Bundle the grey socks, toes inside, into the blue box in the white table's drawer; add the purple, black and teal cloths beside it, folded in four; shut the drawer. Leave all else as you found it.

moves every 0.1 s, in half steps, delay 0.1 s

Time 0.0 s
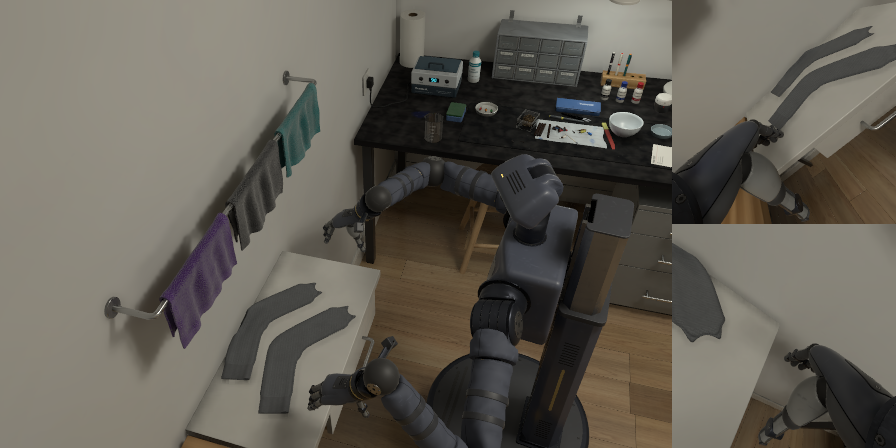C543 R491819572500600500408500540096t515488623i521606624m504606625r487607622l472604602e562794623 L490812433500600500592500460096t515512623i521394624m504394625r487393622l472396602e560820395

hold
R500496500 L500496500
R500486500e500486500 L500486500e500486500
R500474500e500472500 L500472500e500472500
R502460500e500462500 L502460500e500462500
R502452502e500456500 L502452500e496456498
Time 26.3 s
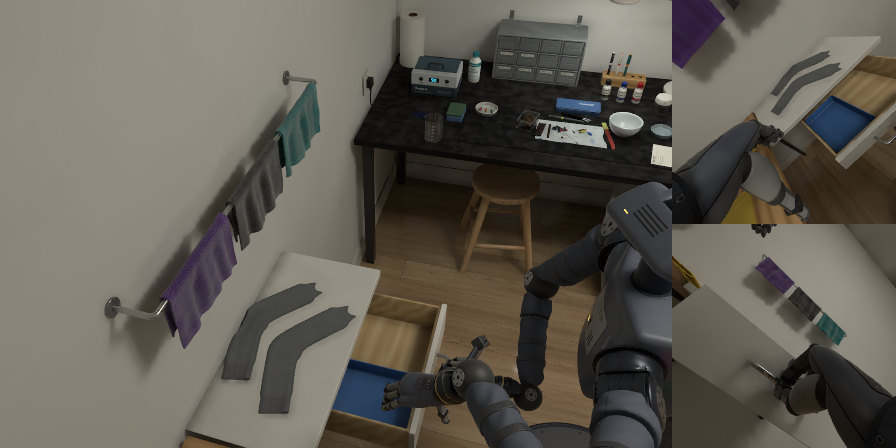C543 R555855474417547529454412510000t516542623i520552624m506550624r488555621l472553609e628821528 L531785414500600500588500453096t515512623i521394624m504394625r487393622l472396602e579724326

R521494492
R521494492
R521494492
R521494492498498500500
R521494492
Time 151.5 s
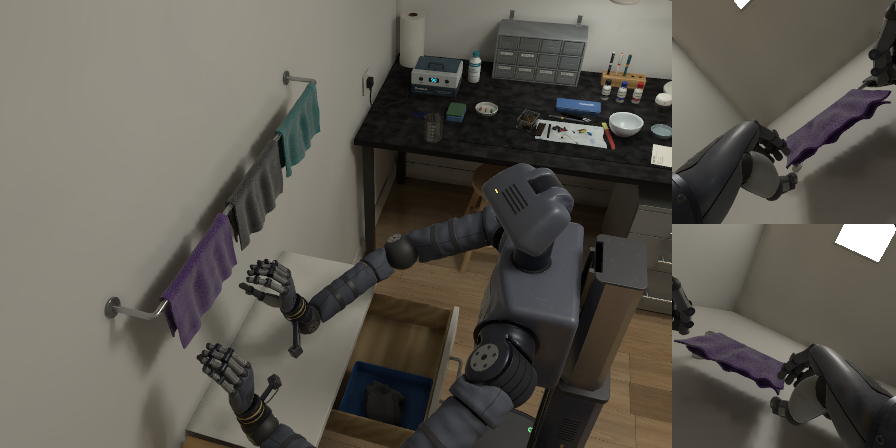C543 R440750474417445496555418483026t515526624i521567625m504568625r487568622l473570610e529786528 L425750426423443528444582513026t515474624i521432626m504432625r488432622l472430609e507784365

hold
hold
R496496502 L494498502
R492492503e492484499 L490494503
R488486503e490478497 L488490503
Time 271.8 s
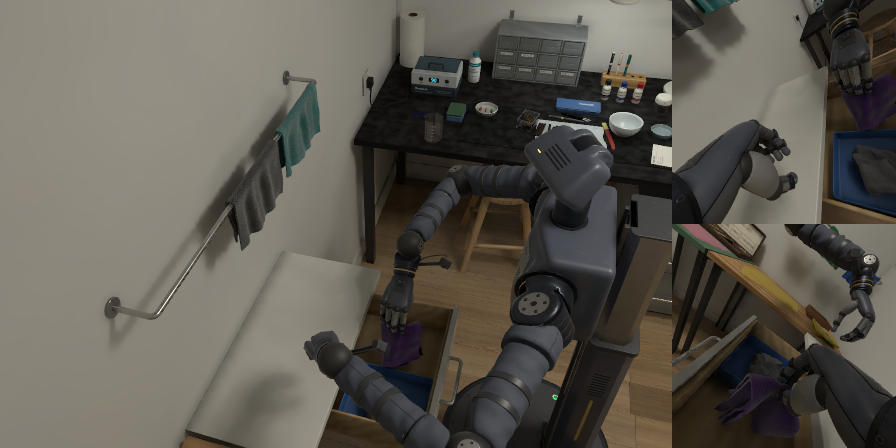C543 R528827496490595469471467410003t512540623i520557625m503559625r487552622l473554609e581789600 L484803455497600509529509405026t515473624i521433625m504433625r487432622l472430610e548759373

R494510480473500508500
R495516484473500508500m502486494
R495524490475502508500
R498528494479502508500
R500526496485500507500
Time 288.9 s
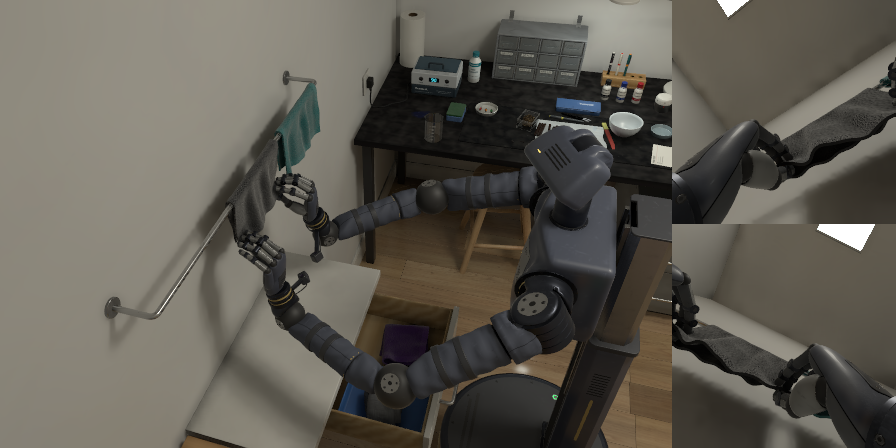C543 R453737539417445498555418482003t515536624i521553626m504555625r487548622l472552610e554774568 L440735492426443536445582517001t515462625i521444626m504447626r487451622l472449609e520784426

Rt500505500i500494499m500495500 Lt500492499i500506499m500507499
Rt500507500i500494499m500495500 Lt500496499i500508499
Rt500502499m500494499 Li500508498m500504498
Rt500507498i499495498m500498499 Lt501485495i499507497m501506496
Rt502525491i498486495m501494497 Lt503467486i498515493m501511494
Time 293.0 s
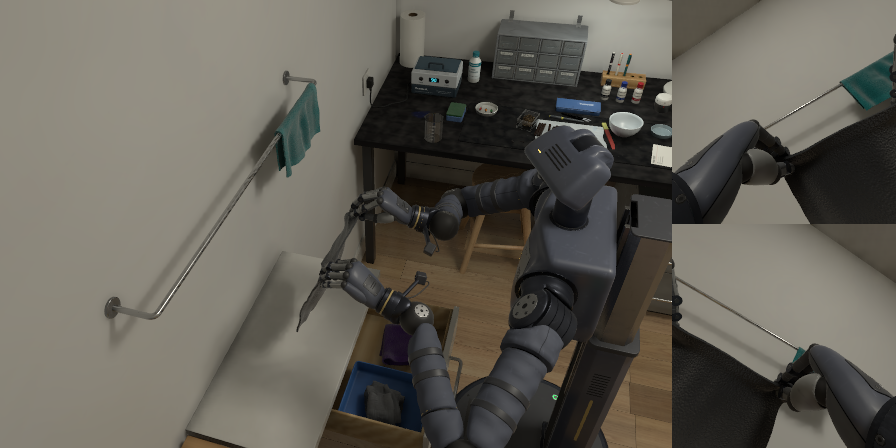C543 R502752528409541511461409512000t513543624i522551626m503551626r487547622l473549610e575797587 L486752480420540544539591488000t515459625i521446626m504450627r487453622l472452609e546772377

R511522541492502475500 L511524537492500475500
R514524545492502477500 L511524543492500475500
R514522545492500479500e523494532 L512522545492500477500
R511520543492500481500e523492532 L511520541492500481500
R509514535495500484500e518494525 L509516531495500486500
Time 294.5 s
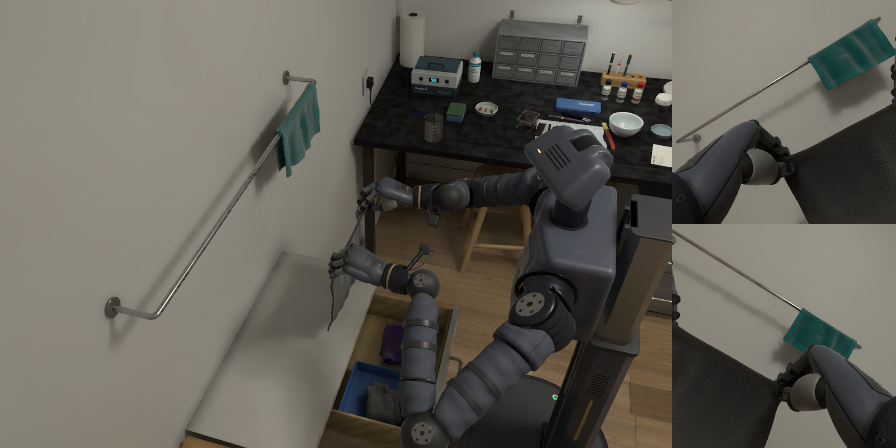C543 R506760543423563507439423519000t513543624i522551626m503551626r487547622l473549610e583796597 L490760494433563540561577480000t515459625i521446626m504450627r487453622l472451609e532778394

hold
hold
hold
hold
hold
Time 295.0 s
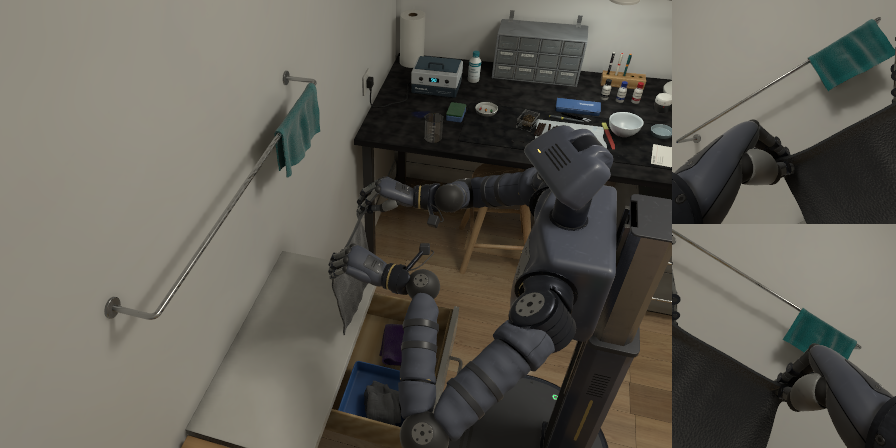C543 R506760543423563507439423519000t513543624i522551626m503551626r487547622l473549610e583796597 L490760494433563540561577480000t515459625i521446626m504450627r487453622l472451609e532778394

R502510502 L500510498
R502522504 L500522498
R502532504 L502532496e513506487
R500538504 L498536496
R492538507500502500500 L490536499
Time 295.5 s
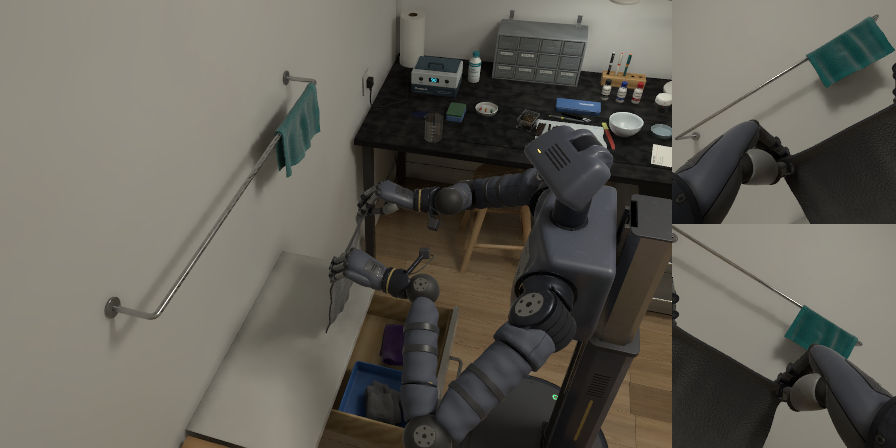C543 R506765543423563507439423519000t513543624i522551626m503551626r487547622l473549610e587799597 L490765494433563540561577480000t516459625i521446626m504450627r487453622l472451609e534779392

R481532510 L478532504
R467528513 L467530509
R461528515e509500507 L459528511
R461526517 L459526511
R463524517 L463524511
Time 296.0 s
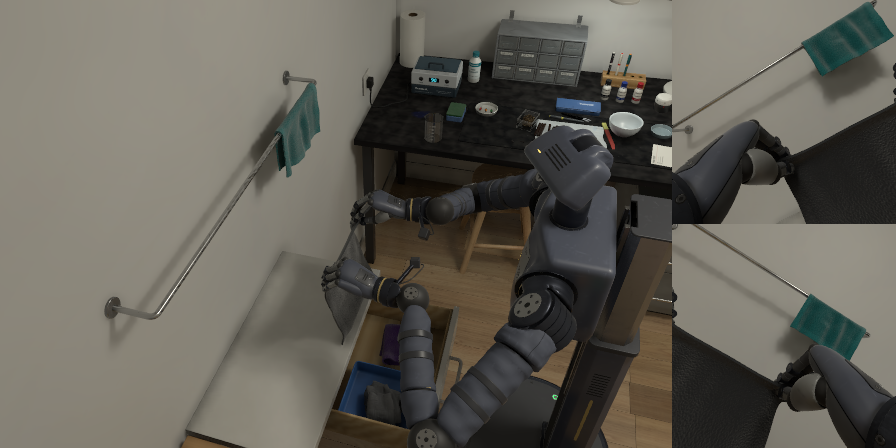C543 R498774546423563507439424520000t513543624i522551626m503551626r487547622l473549610e590801598 L482774496434563540561577480000t516459625i521446626m504450627r487453622l472451609e535783393

R463522515 L463522511
R463522515 L461522511
R463522517 L461524511e493504513
R463522517 L463524511
R463522515 L465522511
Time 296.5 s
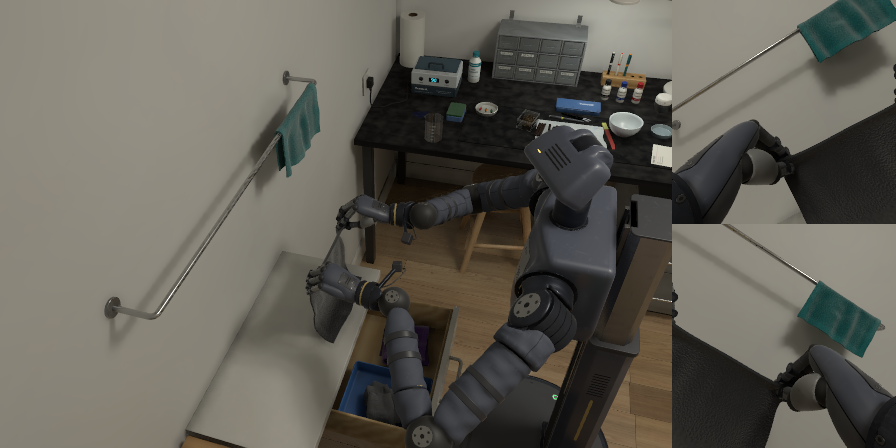C543 R488781549423564507439424520000t513543624i522551626m503551626r487547622l473549610e590802597 L472781500434563540561577480000t516459625i521446626m504450627r487453622l472451609e534786397

R465524515 L463524509
R465526515e498498498 L463526509
R465526515e496498498 L465526509
R467526515e496500496 L465526509
R467526513 L465528509
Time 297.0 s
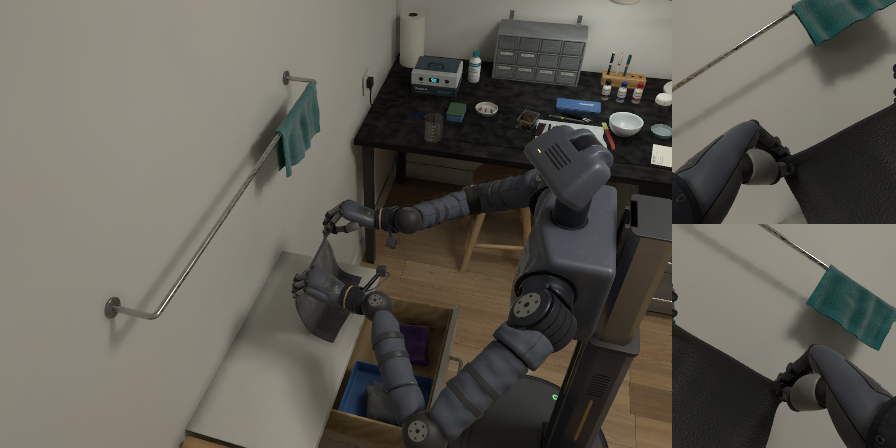C543 R480787552423564507439424520000t513543624i522551626m503551626r487547622l473549610e589802595 L464787502434563540561577480000t516459625i521446626m504450627r487453622l472451609e533789401

R467526515 L465528509
R467528515 L465528509
R467528515 L467528509
R467528515 L467528509
R467530515 L467530509
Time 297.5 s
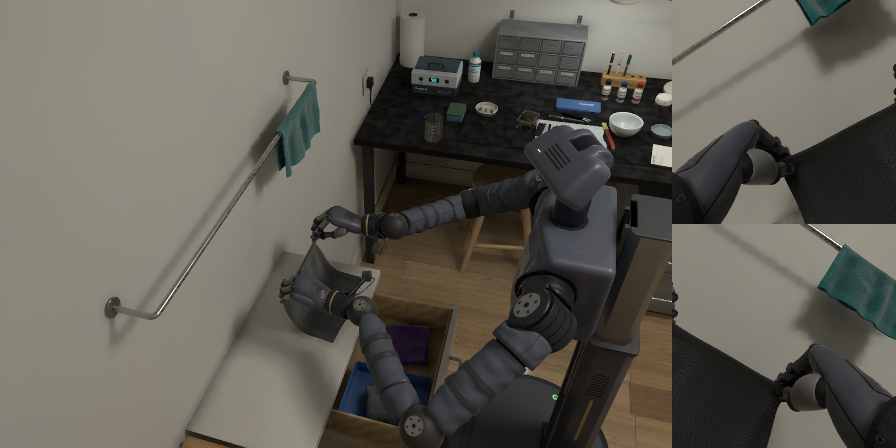C543 R471795555423563507439424520000t513543624i522551626m503551626r487547622l473549610e587804592 L455795505434563540561577480000t516459625i521446626m504450627r487453622l472452609e532793407

R469528512 L467528509
R473526512 L470526506e493504519
R477522512 L474522506e493502515
R481518510 L480516504e497506514
R487512507 L486512501
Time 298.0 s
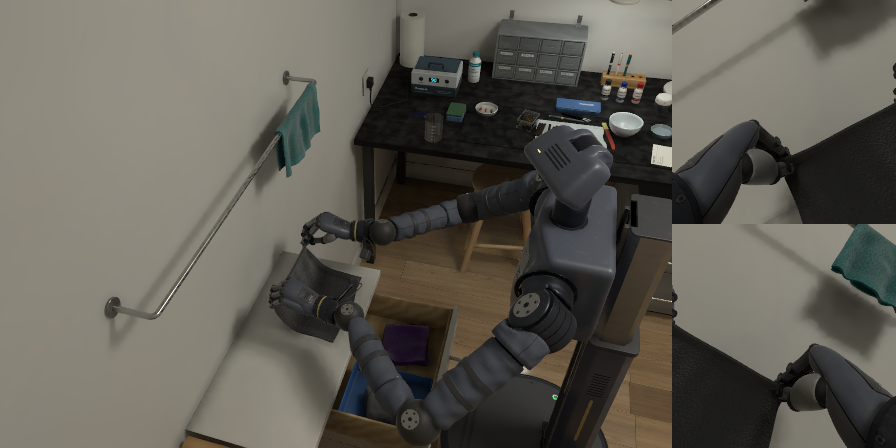C543 R464802557423564507439424520000t513543624i522551626m503551626r487547622l473549610e585805589 L448802508434563540561577480000t516459625i521446626m504450627r487453622l472451609e531795412

R494504506 L492506499
hold
R500498504 L498498498
hold
hold
R508500501 L506498496
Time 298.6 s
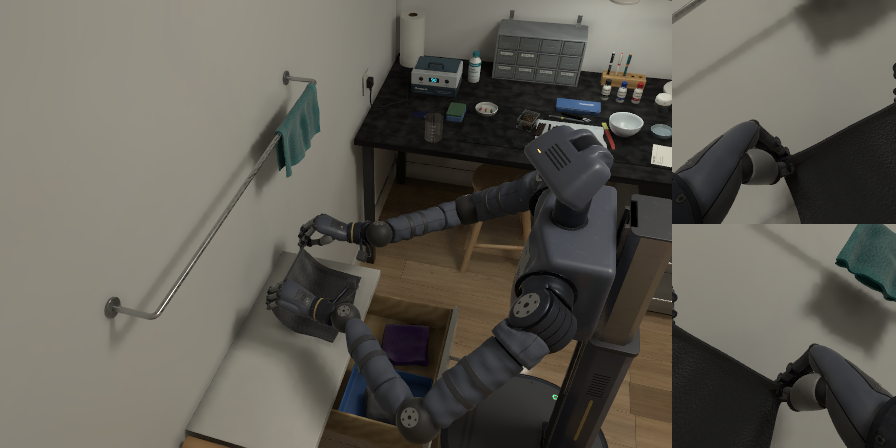C543 R463803558423563507439423520000t513543624i522551626m503551626r487547622l473549610e585805588 L447803508434563540561577480000t516459625i521446626m504450627r487453622l472451609e531795412

R518500497e511500509 L515498493
R528500494500500500500 L527500490
R533502491 L533504487
R535506491 L535506485
R535508489 L535506485500498498500
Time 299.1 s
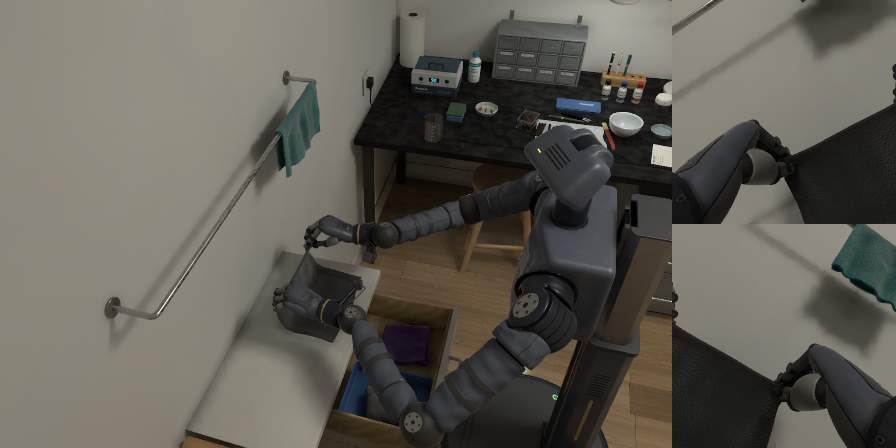C543 R469804556423563507439423520000t513543624i522551626m503551626r487547622l473549610e589807590 L453804506433563540561577480000t516459625i521446626m504450627r487453622l472451609e534797408

R535510491 L535508487
R535512491498500500500 L533512487e512502479
R533514491 L533514487
R533518491500500500500e525510506 L533518487
R533520491 L531520488
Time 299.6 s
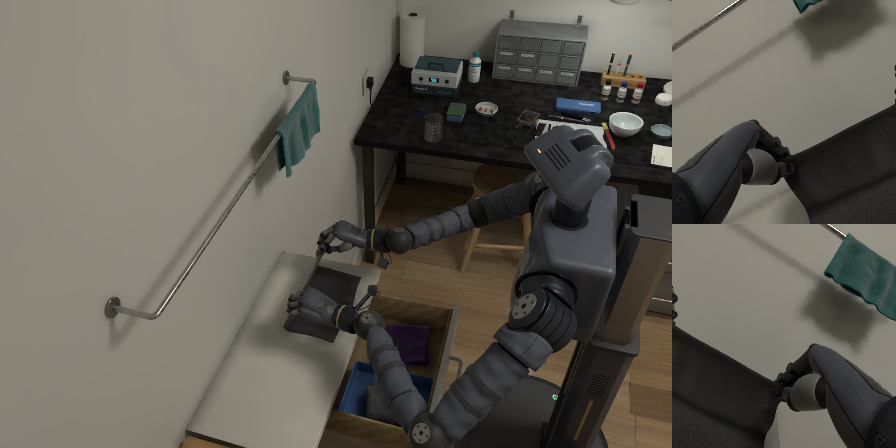C543 R478807553423563506439423520000t513543624i522551626m503551626r487547622l473549610e596811591 L462807503434564540562576481000t516459625i521446626m504450627r487453622l472452609e539798403

R533522491 L531520490
R531522491 L529522490
R529522492 L529522490
R529526492500500498500 L529524490
R527528492 L527526490498500498500
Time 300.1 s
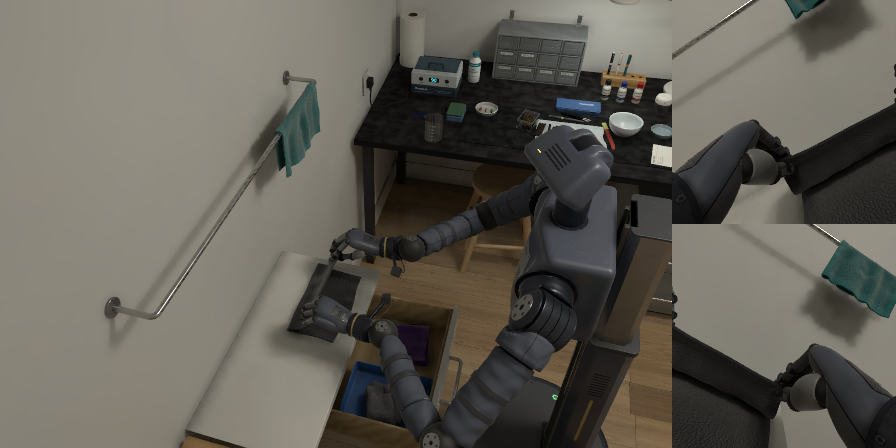C543 R487814550423564506439424520000t513543624i522551626m503551626r487547622l473549610e603814591 L471814500434564540562576481000t516459625i521446626m504450627r487453622l472451609e544802400

R527526492500500498500 L525528490
R525528492e520508500 L523528490500500498500
R524530494500500498500e520506500 L523530490500500498500
R520532494e520508498 L519530492500500498500
R516530495498500498500 L516530495
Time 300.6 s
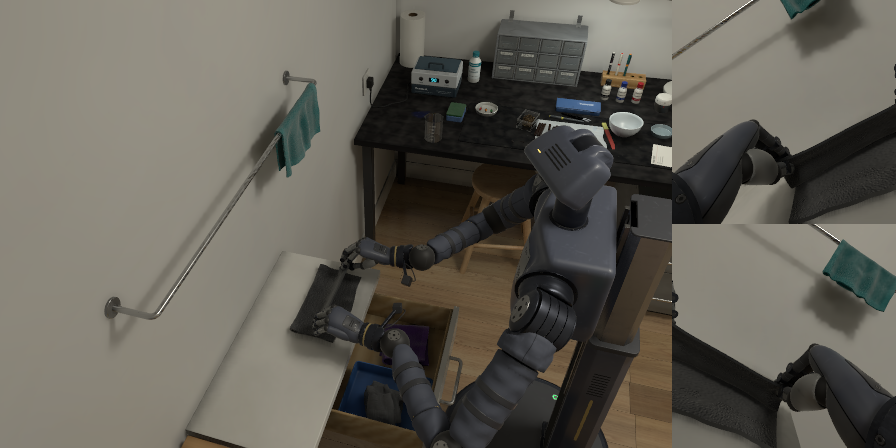C543 R494821547424565506438425520000t513543624i522551626m503551626r487547622l473549610e609817590 L478821498435565539563575480000t516459625i521446626m504450627r487453622l472451609e549804397

R514528497 L512528495500500498500e506502496
R510520499500500498500 L508520495498500498500e502498496
R506516500 L506514498
L502508500500500498500
hold
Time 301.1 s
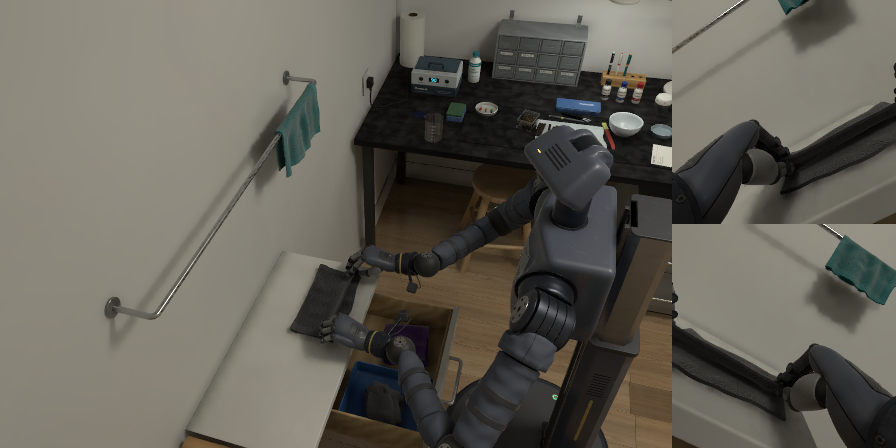C543 R496827547425566506437425520000t513543624i522551626m503551626r487547622l473549610e612818589 L480826497435566539564574479000t516459625i521446626m504450627r487453622l472452609e551805397

hold
hold
R502500500 L504500498
R506500498 L506500498
R506500498500502498500 L508502499
R506500498 L506502500
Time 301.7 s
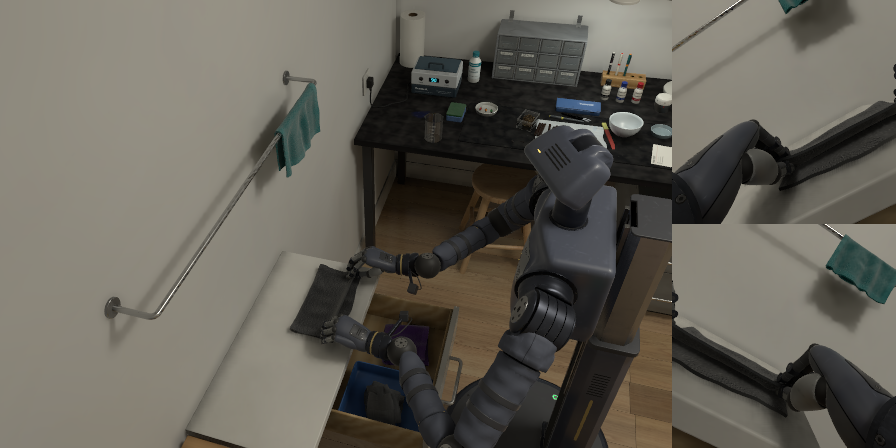C543 R497827546425566506436426521000t513543624i522551626m503551626r487547622l473549610e612819589 L481827497436566539564574480000t516459625i521446626m504450627r487453622l472451609e551805396

hold
hold
hold
Rt507537478i496476488m502488494r500501500 L500498500500500502500t505458476i498524488m501513492r500499500l500499500
R500498498t505523489i497486493m502494496r500503500l500503500 Lt503473488i499515493m501507495r500496500l500497500
R500496498500498502500t502499499i499505500m501505499r500510500l499509500 L502496502t500498497i500500498m500494498r500493499l500491501
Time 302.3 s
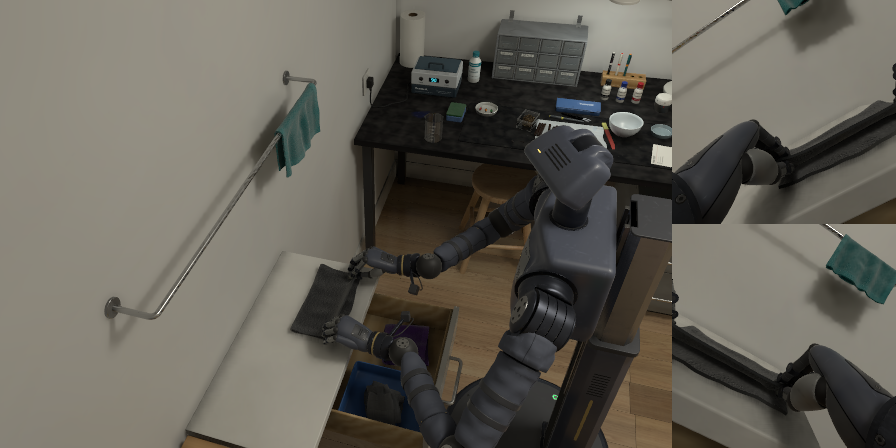C543 R497827546425566507436426521000t513543624i521552626m504552626r487548622l473550610e612819589 L481827497435566539563575480000t516459625i522445626m505449627r487452622l472450609e552805396

R500496500t502496501i500502500m500503500r500507500l498507500 Lt499502499i499501499m499497499r500494500l501494500
Rt504487501i502509499m500509499r501508499l500508500 L500496500t499511499i499494499m499490499r500489500l501492500
R500496500t503491501i501504498m500504499r500504500 Lt499507500i499497500m500494500r500494501
Rt501489500i500509499m500508500r500509500l501507500 L498496500t500510500i500491500m500491500r500491500l499491500
R500496500t500496500i500504500m500503500r500506500 Lt500504500i500496500m500496500r500495500l500494500
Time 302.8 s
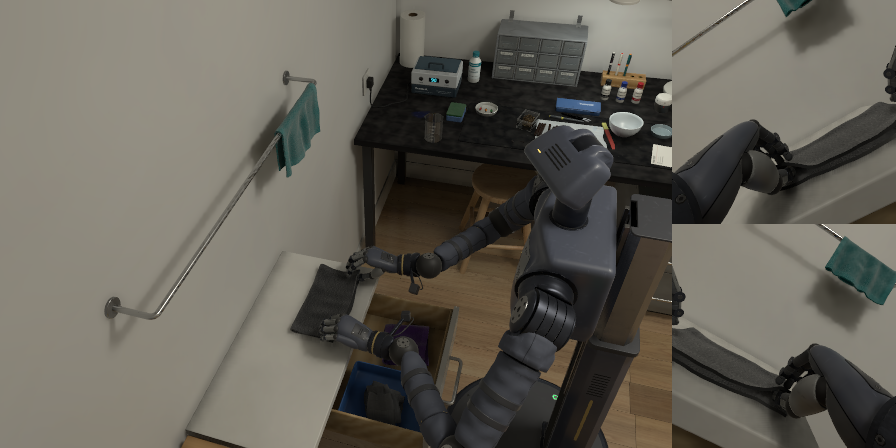C543 R497826546425566506437425520013t516533625i521560625m504561625r488558621l472561610e612819589 L481826497435566539563575480012t515467624i521440626m504440625r487441622l473440609e551805396

Rt499496500i500505501m500505500r500507500l500507500 L500496500t500505500i500494500m500495500r500493500l500493500
R500496502 Li500497500r500496500
Ll500497500
hold
hold
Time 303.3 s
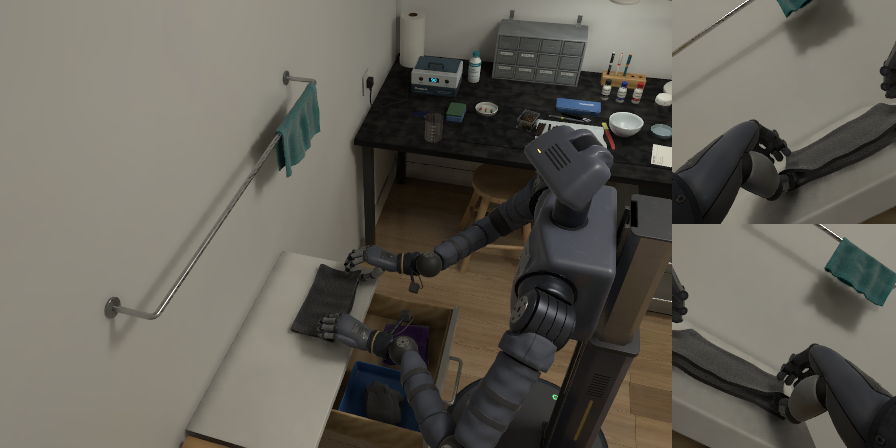C543 R497825546425566506437425520024t515527625i521566626m504566625r487567621l473569610e612818589 L481825497435566539563575480024t515473624i521434625m504434625r487433622l473431609e551805396

R502500506l500501500 L497500492
R505500514t500499500i500501500m500501500r500501500 L495498484t500501500i500499500m500499500r500499500l500499500
R510500523 L492498477500502500500
R512500529498500498500t500498500i500502500m500502500r500502500l500502500 L492498471500502498500t500502500i500498500m500498500r500498500l500498500
R514498531498500496500 L493496466500500496500
R516492531498500494500t500497500i500503500m500502500r500502500l500503500e512480531 L495492466498500494500t500502500i500498500m500498500r500498500l500497500
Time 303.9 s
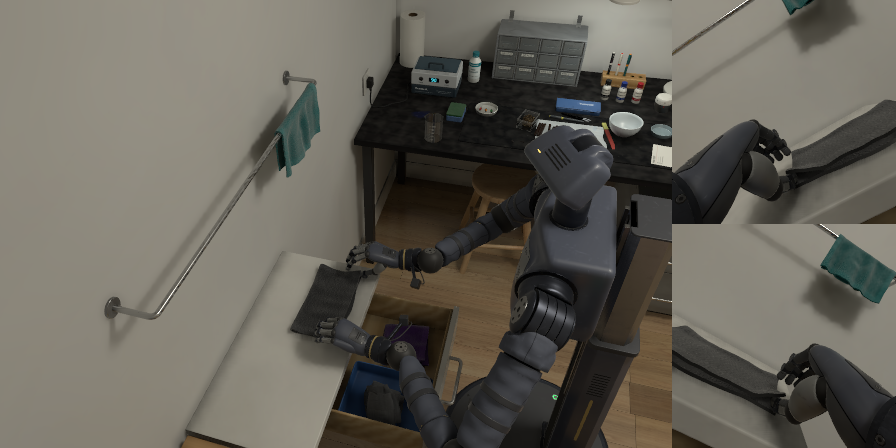C543 R500825552426567505436427521027t515526624i521568626m504568625r487569622l473571610e616816594 L480825491436566539564574479028t515474624i521432625m504432625r487431622l472430609e552801391

R516488527497500490500t500498500e507476534 L497488468495500490500t500502500l500498500
R516484523497500488500t500498500i500502500m500502500r500502500l500502500e503476532 L500484472495500488500t500503500i500498500m500498500r500498500l500498500
R514478519497500486500e498476528 L500478478497500486500i500498500
R511474515495500486500t500498500i500502500m500502500r500502500l500502500e492472527 L500474480495500486500i500498500m500498500r500498500l500498500
R509472511495500486500 L501472484495500486500
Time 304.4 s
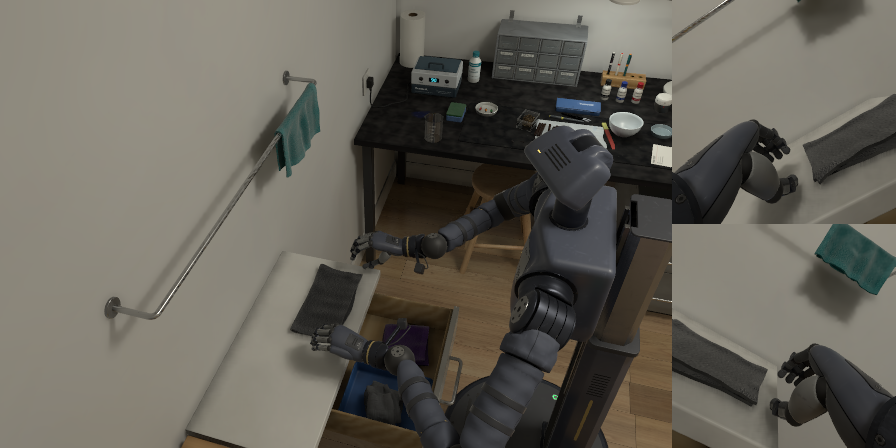C543 R504821558432574503429434523032t515523624i521571626m504571625r487571622l473573610e616810602 L480821484443574537571567477033t515477624i521429626m504429625r487429622l472427609e550791384

R507472508497500486500t500498500 L501472490495500486500t500501500i500499500r500498500
R504476506497500490500m500501500r500501500 L502476494497500490500i500499500m500499500l500499500
R504484502498500494500 L502482498498500494500
R502490500500500496500
L500496500500500498500
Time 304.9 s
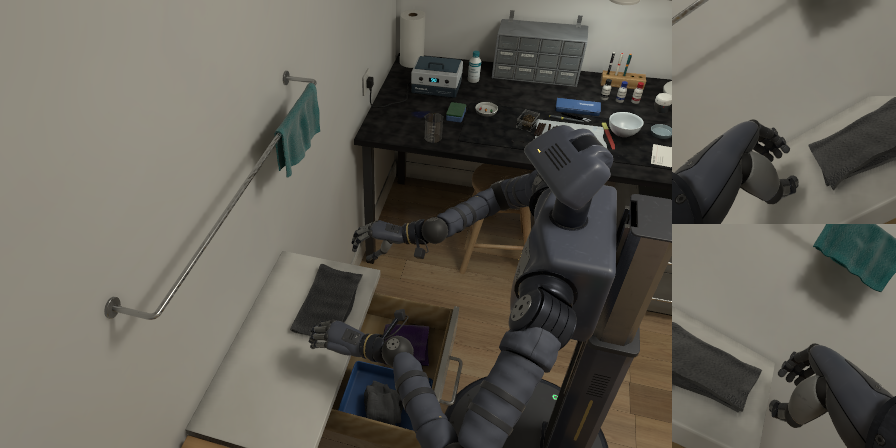C543 R505816559439579501423441525036t515521624i521572626m504572625r487573622l473575610e614806606 L480815482450579534577559475036t514478624i521428626m504428625r487427622l472425609e548786382

hold
hold
R496498496500494496500 L500498494498504498500
R493496492499488492500t500499500i500501500m500501500r500501500l500501500 L499494488496508496500r500501500
R489492489501482488500 L499490482493512492500
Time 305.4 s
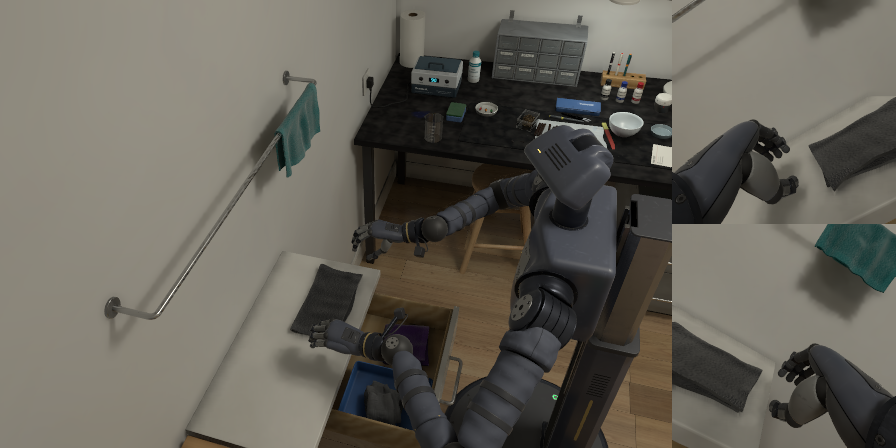C543 R505815558442581499420444521036t515521624i521572626m504573625r487573622l473575610e612804607 L480815481453581535577557472036t514478624i521428626m504428625r487427622l472425609e548783380

R487492483503476484500t500498500i500502500m500502500r500502500l500502500 L498488478491516491500i500501500m500501500
R482492481503474482500m500501500r500501500 L498486474489518489500
R482492481502474480500m500501500r500501500l500502500 L498488474489518489500t501499500l500501500
R482494481502474480500r500501500 L500488478491518491500
R482494481503472482500t501499500i500501500m500501500 L500488478491518491500
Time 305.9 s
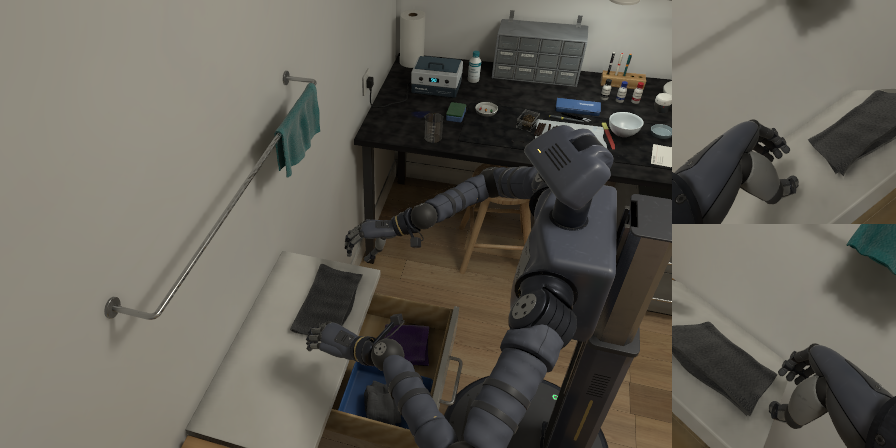C543 R501814554456589490410456503040t514520624i521574626m504574625r487575622l473577610e603794612 L480812475465587533576548456034t515478624i521429626m504428625r487428622l472426609e549770374

R482496479503472484500r500501500 L500488480489518491500
R482496479505472486500t500498500m500501500 L500488480489518491500
R482498477507472487500t500499500 L503488482489516493500
R480500477507470489500t500499500i500501500r500501500l499501500e460462499 L503490482490516495500
R480502477507470491500 L503492484490516497500
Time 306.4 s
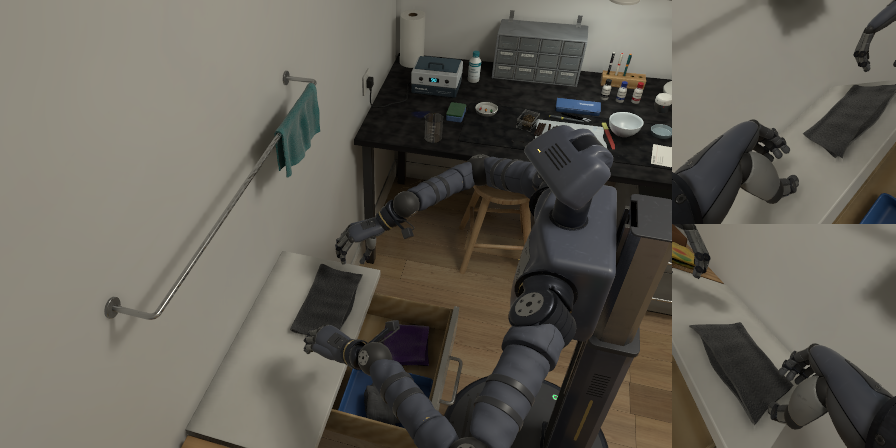C543 R497813548472595486408470477042t515518624i522575626m504576625r487576622l473578610e593784612 L481809470476592530571537441034t515478624i521429626m504429625r487428622l472426609e550761372

R480502479509470493500m500501500 L501490484490514497500
R480502477509470491500 L503490486490514497500
R478502478509470491500t500499500 L503492486490516495500
R478504476509470491500 L503492486490516495500
R478506476509470491500i499501500r500501500l500501500 L503492486488516497500
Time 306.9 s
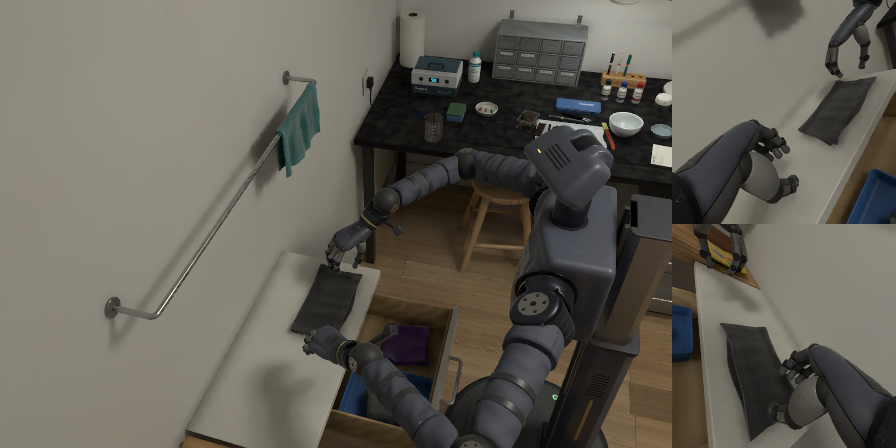C543 R492814542484598488416480449044t515517624i522576626m504577625r487577622l472578610e582777608 L482807465483596524563529428034t515478624i521429626m504429625r487428622l472426609e550758371

R480506475509470491500 L503492486488516497500
R480506475509470493500 L503490486490516497500
R480508475508470495500 L503492486492516497500
R480510475506468498500 L503492486492518497500
R480514477506468498500 L503492486492520497500
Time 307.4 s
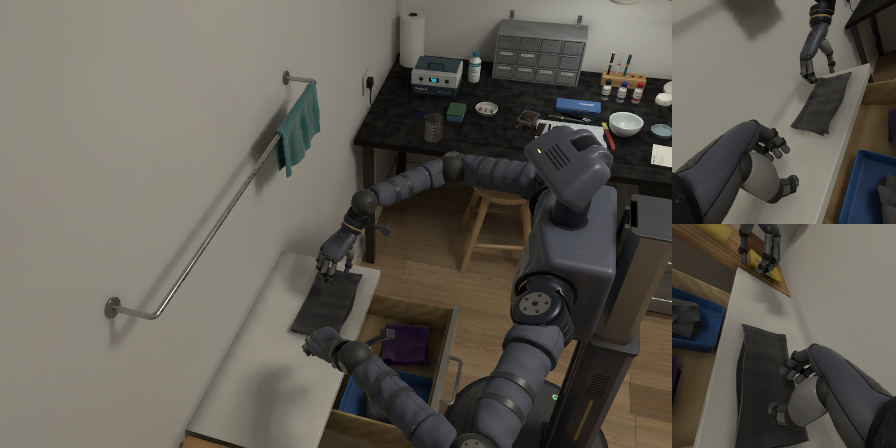C543 R486817535494600493435490424044t515517624i521577626m504577625r487577622l472579610e571775598 L483805460490598516551519416034t515478624i521429626m504429625r487428622l472426609e550757371

R480518477506468498500 L503494486492520497500
R480522475506468498500 L503496484494520496500
R480526475506468498500 L503494486494520496500
R482526477504472498500 L501494486494516496500
R484522479504476498500 L501496488494514496500
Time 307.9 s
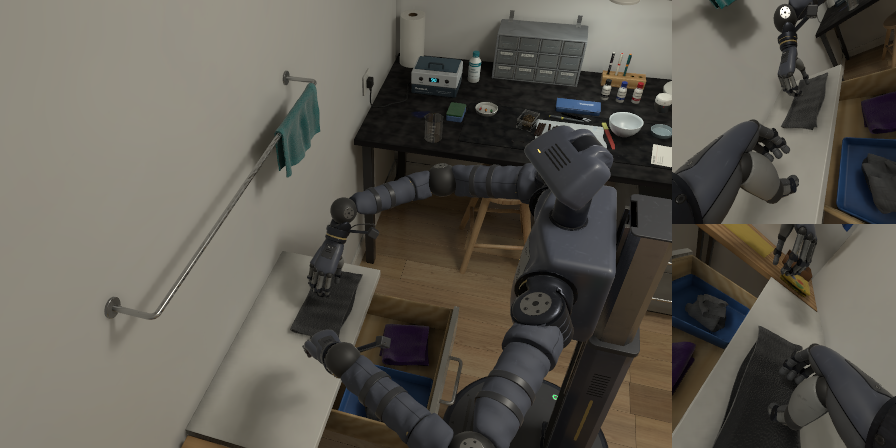C543 R481823528498600496459496409044t515517624i521577626m504577625r487577622l472579610e561776584 L484803456495599511535512407034t515478624i521429626m504429625r487428622l472426609e548757372

R489516485504482500500 L503496492496512498500
R493510491502486500500 L502498494496508498500
R496506496 L502498498
hold
hold
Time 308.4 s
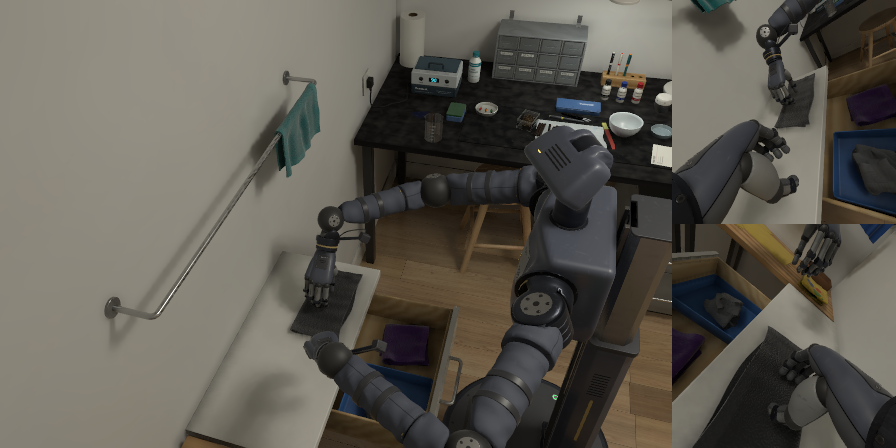C543 R479826526499600498469497405044t515517624i521577626m504577625r487577622l472579610e558775577 L484803455497600508529509405034t515477624i521429626m504429625r487428622l472426609e547757373

hold
R500502500
R500506500
R502508500
R502510500502500500500
R502512502
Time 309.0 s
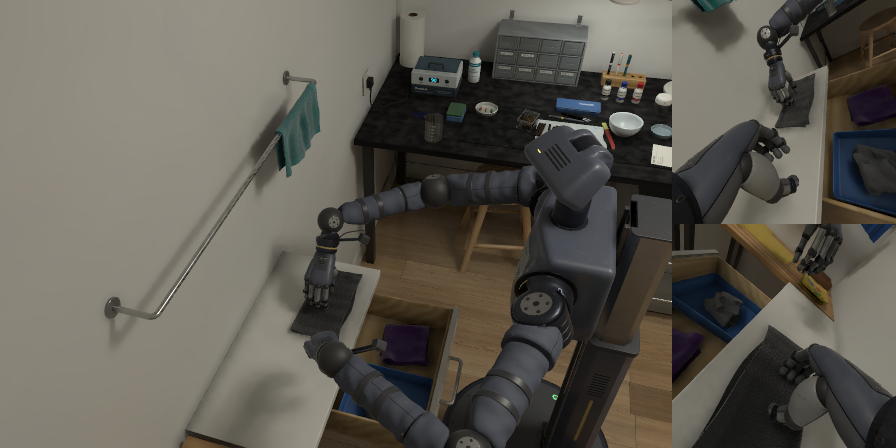C543 R479827526499600498469498405044t515517624i521577626m504577625r487577622l472579610e558776577 L484803455497600508530509405034t515478624i521429626m504429625r487428622l472426609e547757373

R502512500
R500512500
R500512500
R500500500i501500500
hold
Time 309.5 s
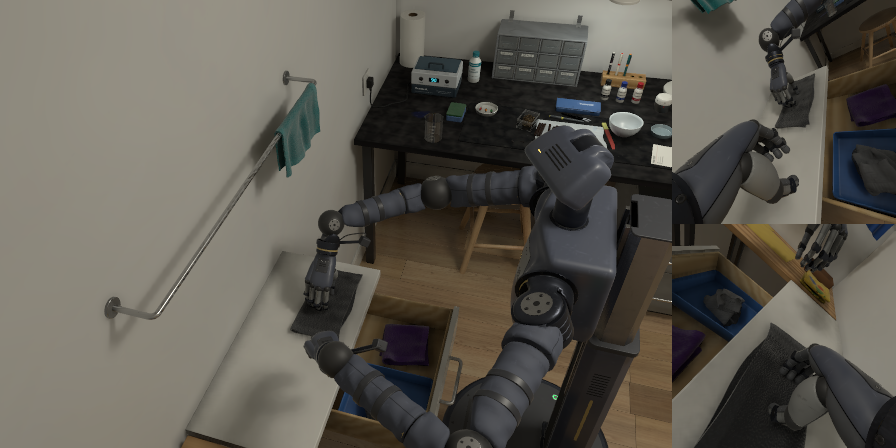C543 R479829526499600498469498405044t515517624i521576626m504576625r487577622l472579610e558776576 L485803455497600508530509405034t515477624i521429626m504429625r487428622l472426609e547757373

R500502502m501501500
hold
Ri500501499
hold
Rt500499500
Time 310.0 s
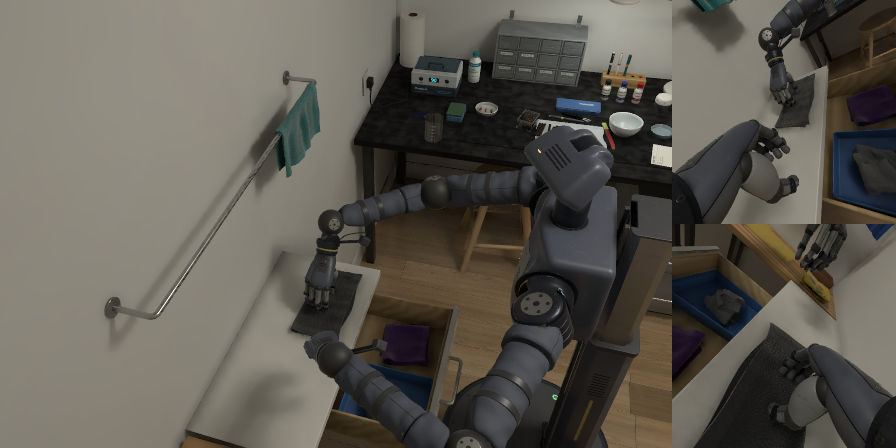C543 R479828526499600499469498405045t515517624i521577625m505577625r487577622l472579610e558777576 L484803455497600508530509405034t515477624i521429626m504429625r487428622l472426609e547757373

hold
R500504500i500500501
Rm499501501
R500504500
hold
R500506500
hold
hold
Rt500498500
Rm500501500
hold
Ri499500500
Rt500499501
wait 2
R500506502
hold
Ri501501499
Rt500501500i501500500r500497500l500497500
Rt501507499i500496500m500498500r500493500l500494500
Rt501515497i500492499m500496499
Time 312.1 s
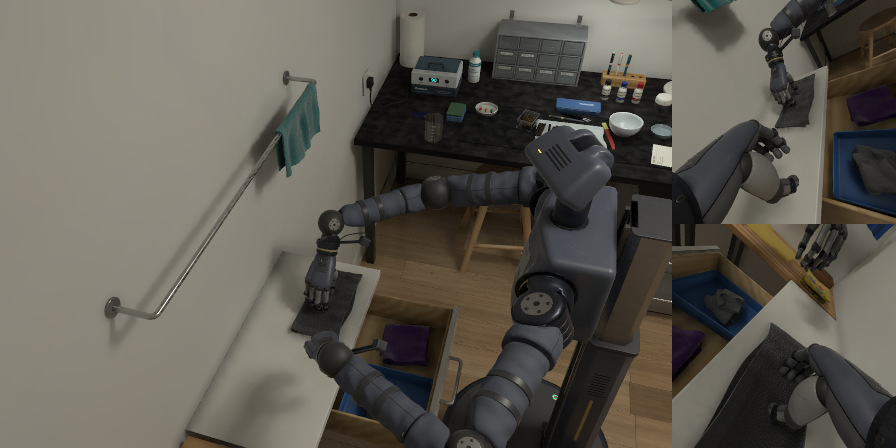C543 R479828526499600499469498405044t515518625i521577625m504577625r487576622l472577610e558777576 L484803455497600508530509405034t515477624i521429626m504429625r487428622l472426609e547757373

Rt502521495i500489498m500494498
Rt501519495i500489498m500494499r500497500l500497500
Rm500495500r500497500l500496500
Rt500501501i500497500r500496500l500495500
Rt500496503r500496500l500495500
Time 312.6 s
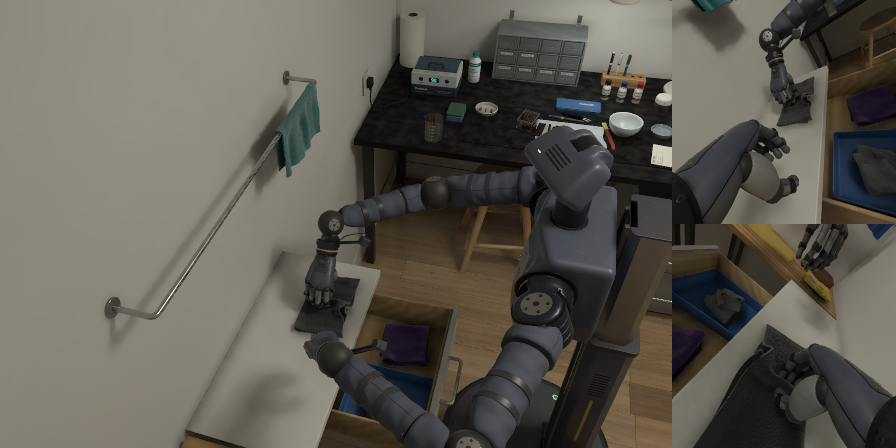C543 R479829526499600498469498405013t516539620i521565624m504569624r487568622l472570610e558777576 L484803455497600508530509405034t515477624i521429626m504429625r487428622l472426609e547757373

R500504502t499494503i500500501m500499501r500496500
R500506502t499495502r500497500l500497500
Rt499496501r500498500
Rt500495501i500502500r500501500l500501500
Rt499492502i500504501m500502501r500504500l500505500
Rt499490502i500505501r500506500l500507500
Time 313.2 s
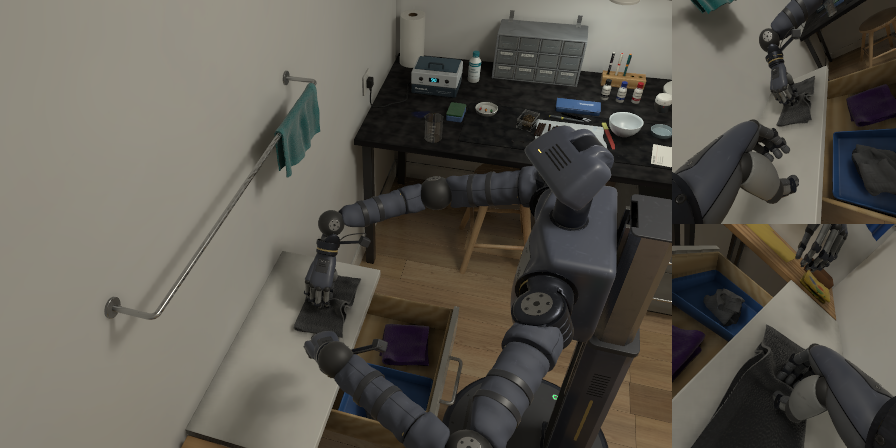C543 R479829526499600498469498405019t515533623i521565624m504568625r487566622l472568610e558777576 L484803455497600508530509405034t515477624i521429626m504429625r487428622l472426609e547757373

Rt499490501i500505501
R500506502t500491501i500505501m500503501
Rt500492501
Rt500493501
Rt500498500i500501500m500501500r500497500l500496500
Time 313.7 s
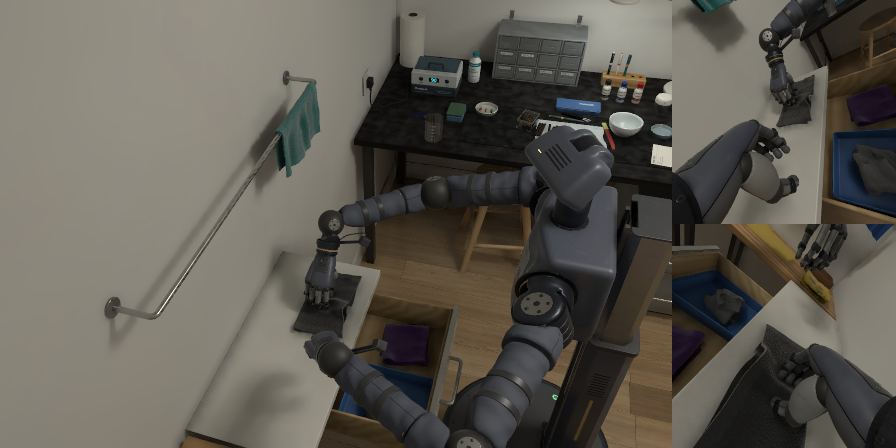C543 R479829526499600498469498405030t515525624i521569625m504570625r487570622l472573610e558777576 L484803455497600508530509405034t515477624i521429626m504429625r487428622l472426609e547757373

Rt501507499i500496499m500498499r500494500l500493500
R500506502t501515497i500493498m500496499
Rt502522494i500489497m500494498
Rt503525491i500487496m500493498r500498500
Rt503521491i500487496m500493498r500498500l500498500
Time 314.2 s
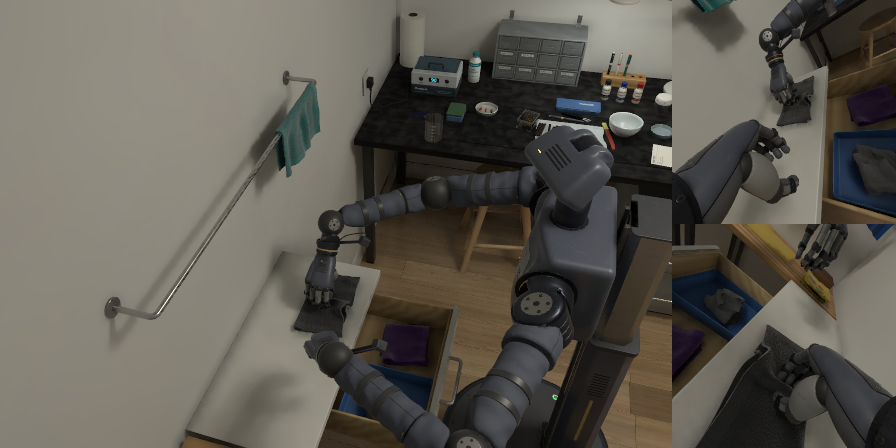C543 R479829526499600498469498405009t516539621i521562623m504565624r487564622l473566610e558777576 L484803455497600508530509405034t515477624i521429626m504429625r487428622l472426609e547757373

Rt503520491i499486496m500493498r500498500
Rt503521490i499484495m501492498r500498500l500498500
R500506500t503524488i499482494m501491498r500497500l500497500
Rt504525487i499481493m501490497r500497500
Rt504527485i499480492m500489496r500497500l500497500
Rt504529484i499479492m500489496r500497500l500497500
R500506502i499478492
